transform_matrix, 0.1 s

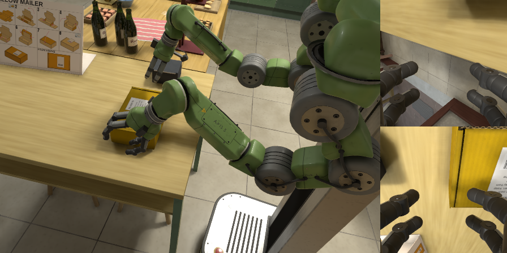R 604 -166 930, 36 8 -93, -21 98 0, 55, tips 18 -35 146, 18 35 147, -18 35 146, -18 -35 146. L 533 217 951, 63 13 -76, -75 -15 -65, 59, tips 18 38 147, 18 -38 147, -18 -38 147, -18 38 147. Base. Camera 219 668 1538, 17 -69 -70, -94 -33 9
right matrix: -0.909 -0.207 0.362 0.604 -0.193 0.978 0.075 -0.166 -0.370 -0.002 -0.929 0.930; gripper: 0.055; thumb: 0.018 -0.035 0.146; index: 0.018 0.035 0.147; middle: -0.018 0.035 0.146; ring: -0.018 -0.035 0.146
left matrix: 0.200 -0.748 0.633 0.533 -0.980 -0.154 0.127 0.217 0.002 -0.646 -0.764 0.951; gripper: 0.059; thumb: 0.018 0.038 0.147; index: 0.018 -0.038 0.147; middle: -0.018 -0.038 0.147; ring: -0.018 0.038 0.147
base: 0.000 0.000 0.000

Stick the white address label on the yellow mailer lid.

right matrix: -0.928 -0.199 0.316 0.606 -0.188 0.980 0.064 -0.146 -0.323 0.000 -0.946 0.925; gripper: 0.048; thumb: 0.018 -0.030 0.146; index: 0.018 0.030 0.147; middle: -0.018 0.030 0.146; ring: -0.018 -0.030 0.147
left matrix: 0.200 -0.748 0.633 0.533 -0.980 -0.155 0.127 0.217 0.003 -0.645 -0.764 0.951; gripper: 0.060
